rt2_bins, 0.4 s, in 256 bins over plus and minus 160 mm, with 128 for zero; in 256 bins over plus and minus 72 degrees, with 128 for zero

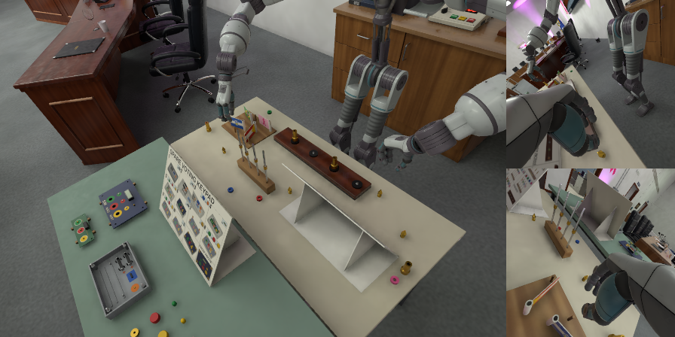R 663 -295 139, 0 -1 -100, 84 54 -1, 27, tips 22 34 153, 34 81 155, 9 82 155. L 391 441 155, 1 0 -100, 10 99 0, 27, tips 21 -34 153, 34 -82 155, 9 -82 155. Base. Camera 1160 815 1017, -31 -61 -73, -80 58 -14

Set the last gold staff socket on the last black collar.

0 165 71 119 128 128 153 196 128 128 128 128 128 128 128 128 128 125 164 124 127 128 153 197 128 128 128 128 128 128 128 128 128 128 128 128
